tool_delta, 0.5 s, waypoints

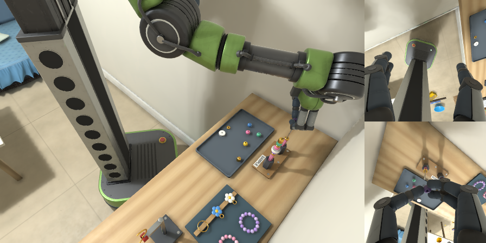R 305 497 410, 1 100 3, -13 3 -99, 5, tips 0 -10 130, 12 11 131, -12 12 131. L 19 414 765, 3 100 -1, 30 -2 -95, 126, tips 0 75 145, 12 -74 147, -12 -74 147. Base. Camera 669, -2 77 64, 100 3 0

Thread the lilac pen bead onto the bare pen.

R506497511496495500495t500502499i500498499m500497499 L501500500 B500500500
